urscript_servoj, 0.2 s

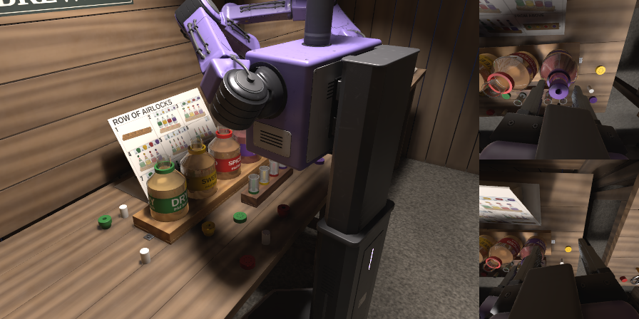R joints 122 39 57 80 -33 -100 43, 579 -253 318, 0 1 -100, 35 -94 -1, 74. L joints 123 -17 59 78 -25 -75 90, 411 -154 237, 0 -1 -100, -9 -100 0, 56. Torso joints 746. Base. Camera -410 757 671, 61 -64 -46, -73 -68 -1
servoj([2.1212, 0.6813, 0.9903, 1.3963, -0.5752, -1.7469, 0.7425]) # right
rq_move(54) # right
servoj([2.1453, -0.2915, 1.0272, 1.3542, -0.4290, -1.3033, 1.5697]) # left
rq_move(103) # left
set_torso([0.746])
set_base([0.000, 0.000, 0.0000])

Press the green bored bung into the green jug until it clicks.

servoj([2.1217, 0.6814, 0.9901, 1.3974, -0.5755, -1.7466, 0.7433]) # right
servoj([2.1847, -0.2511, 1.0426, 1.3891, -0.4063, -1.3258, 1.5682]) # left
set_base([0.000, 0.000, -0.0002])
